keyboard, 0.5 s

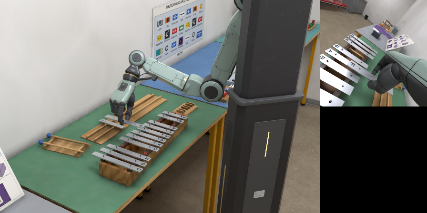R -128 863 1616, 0 100 -3, -52 -2 -85, 7, tips 20 38 148, 21 76 150, 8 53 76, -13 51 68. Base. Camera 994, 1 44 90, 100 -3 0

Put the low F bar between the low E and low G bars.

> d38 f7 s115 i1 j1 x7
